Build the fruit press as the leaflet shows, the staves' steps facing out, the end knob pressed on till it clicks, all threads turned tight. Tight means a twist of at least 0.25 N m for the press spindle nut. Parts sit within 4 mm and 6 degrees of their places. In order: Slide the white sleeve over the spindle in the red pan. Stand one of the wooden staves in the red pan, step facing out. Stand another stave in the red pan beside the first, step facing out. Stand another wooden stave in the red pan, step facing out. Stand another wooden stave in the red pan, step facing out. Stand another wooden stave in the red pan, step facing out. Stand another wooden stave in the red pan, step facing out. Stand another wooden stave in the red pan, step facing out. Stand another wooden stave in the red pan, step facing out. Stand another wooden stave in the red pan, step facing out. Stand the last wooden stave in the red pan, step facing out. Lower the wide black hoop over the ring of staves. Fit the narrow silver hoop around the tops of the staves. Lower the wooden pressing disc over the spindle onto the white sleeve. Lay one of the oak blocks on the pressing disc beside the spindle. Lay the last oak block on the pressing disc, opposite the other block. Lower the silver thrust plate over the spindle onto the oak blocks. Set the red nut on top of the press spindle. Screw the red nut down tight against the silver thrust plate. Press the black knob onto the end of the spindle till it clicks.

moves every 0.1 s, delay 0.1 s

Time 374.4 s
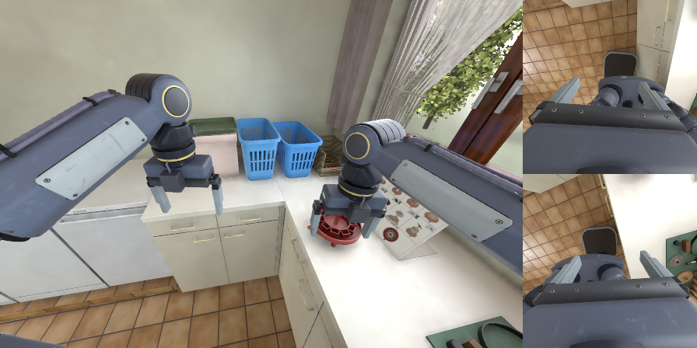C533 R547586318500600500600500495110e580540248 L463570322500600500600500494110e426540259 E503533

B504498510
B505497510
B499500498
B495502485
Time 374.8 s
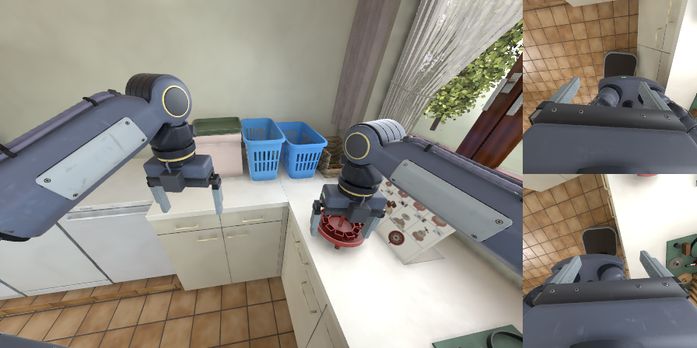C533 R547586318500600500600500495110e580540248 L463570322500600500600500494110e426540259 E503533

B493503478
hold
hold
hold
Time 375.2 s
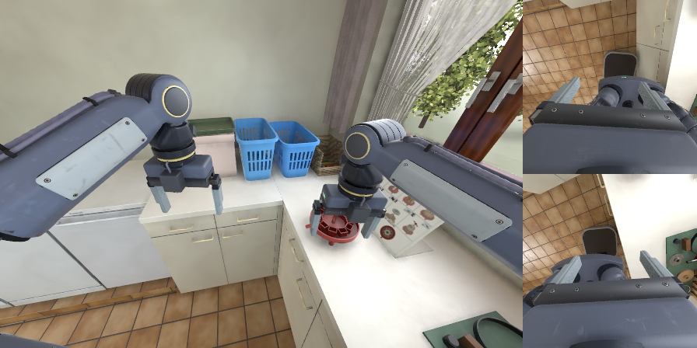C533 R547586318500600500600500495110e579540248 L463570322500600500600500494110e425540259 E503533

hold
hold
hold
hold
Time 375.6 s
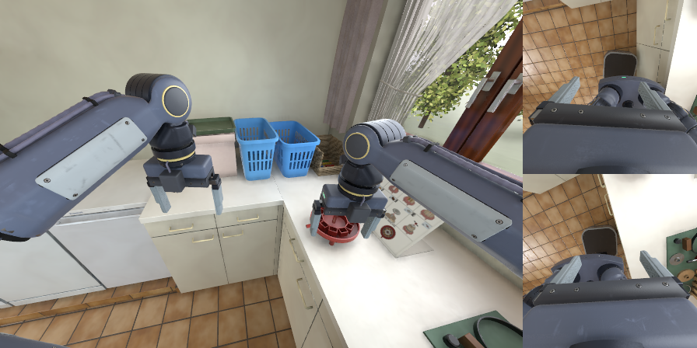C533 R547586318500600500600500495110e580540248 L463570322500600500600500494110e425540259 E503533

hold
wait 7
B499500498
B498500495
B497501492
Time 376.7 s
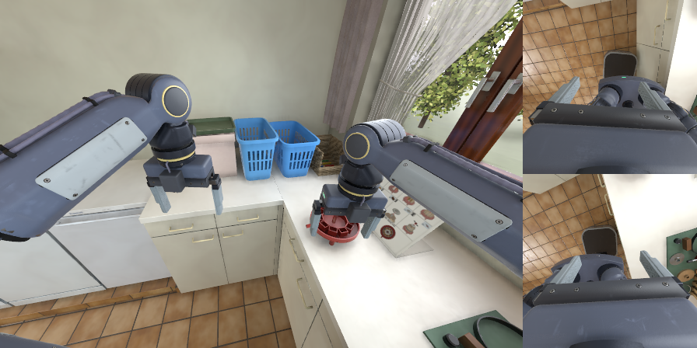C533 R547586318500600500600500495110e580540248 L463570322500600500600500494110e425540259 E503533

B497501492
B500500500
E490502
E468506
